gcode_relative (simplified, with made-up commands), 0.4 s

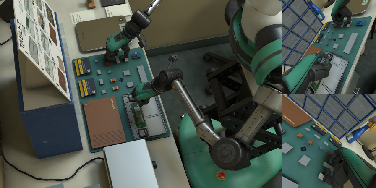R 511 -218 10, 0 0 -100, 100 9 0, 7, tips 18 31 106, 18 62 108, 6 44 74, -10 40 66, -21 39 59. L 420 20 30, -12 5 -99, -90 42 13, 0, tips 32 -78 94, 29 -110 121, 5 -41 64, -10 -38 59, -22 -37 55. Base. Camera 604 914 1370, -10 -57 -82, -99 15 1

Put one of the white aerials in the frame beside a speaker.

T1 G91 G1 X0.0 Y0.0 Z0.0 A0.0 B0.0 C0.0 S0.0
T1 M100 (thumb) 0.0 6.2 -0.1
T1 M100 (index) 0.1 -3.4 0.9
T2 G91 G1 X-0.5 Y0.2 Z-6.7
